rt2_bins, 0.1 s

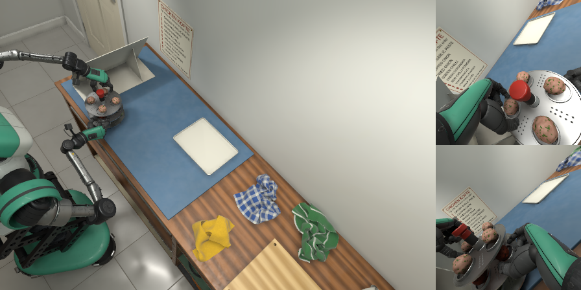R 480 100 104, 64 73 -25, 75 -66 0, 29, tips 15 16 124, 15 78 126, 7 43 74, -10 40 66, -22 39 59. L 562 197 162, 0 0 -100, -89 46 0, 32, tips 15 -14 124, 15 -79 125, 6 -43 74, -10 -40 66, -21 -39 60. Base. Camera 227 -820 1354, 42 31 -85, 74 -65 13

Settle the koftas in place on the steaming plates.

0 130 131 128 128 128 128 177 128 128 128 128 128 128 128 128 128 128 128 128 128 128 128 128 128 128 128 128 128 171 128 128 128 128 128 128 128 128 128 128 128 128 128 128 128 128 128 128
